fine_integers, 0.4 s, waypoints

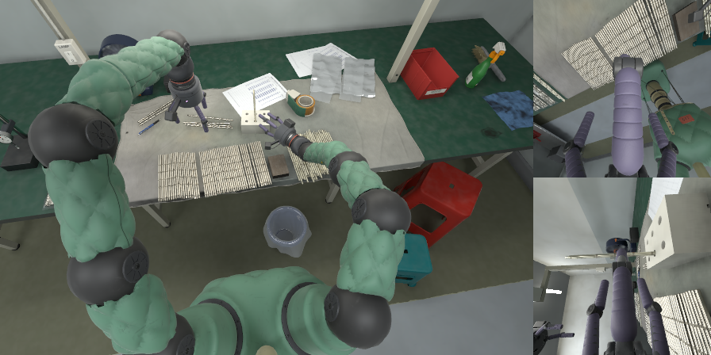R 787 -120 126, 80 60 0, 30 -40 -87, 56. L 628 118 334, 0 0 -100, 0 -100 0, 102. Camera 42 -12 948, 49 -8 -87, -16 -99 0
78658,-12003,12635,-16514,3432,-11220,5565,62832,11840,33382,-31404,10,28,10200

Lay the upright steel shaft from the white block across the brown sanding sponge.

83408,-8582,12684,-16599,3397,-11223,5567,62865,11864,33362,-31411,9,17,10200
